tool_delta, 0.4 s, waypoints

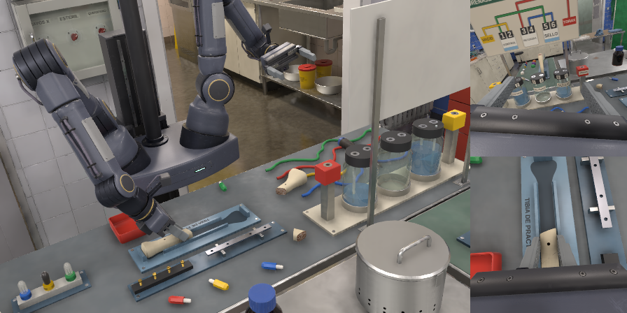R -206 707 947, 50 81 29, 51 0 -86, 27. L 148 434 1370, 48 8 -88, -86 28 -44, 110. Base. Camera 741, -4 47 88, 100 9 0

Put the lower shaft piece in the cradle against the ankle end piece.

R500500500500500500519 L500500500500500500500 B500500500
